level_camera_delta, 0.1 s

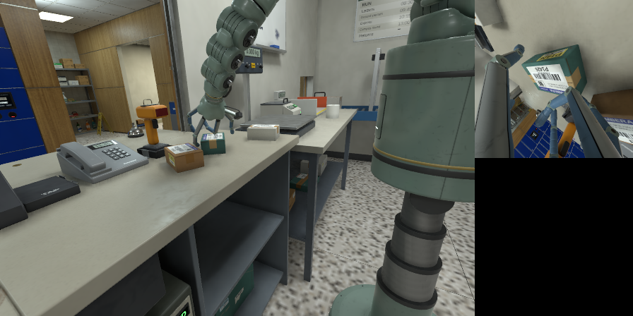R -125 183 839, -26 73 63, -93 0 -37, 129, tips 0 -101 191, -38 12 137, 33 45 191, -33 45 191, -95 -31 192. Camera 1167, -2 32 95, 100 6 0

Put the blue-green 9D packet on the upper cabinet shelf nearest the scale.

R500506500500499500499t500500500i500500496m500500500r500500500l500500500
